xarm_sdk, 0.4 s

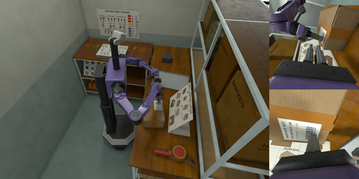R 448 -194 130, 23 6 -97, -29 96 0, 0. L 444 -77 184, 6 -99 -14, 1 14 -99, 12. Base. Camera 226 -1143 1276, -1 69 -72, 100 0 -1
right.set_servo_cartesian([448.2, -194.1, 130.0, -179.7, 13.7, -163.2])
right.set_gripper_position(0)
left.set_servo_cartesian([444.5, -76.6, 183.8, -98.1, 1.2, -177.0])
left.set_gripper_position(111)
base.move(0.0, 0.0, 0.0)

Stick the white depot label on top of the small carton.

right.set_servo_cartesian([433.8, -197.1, 186.3, -180.1, 13.6, -163.3])
right.set_gripper_position(417)
left.set_servo_cartesian([445.7, -75.9, 223.2, -98.1, 1.1, -177.0])
left.set_gripper_position(548)
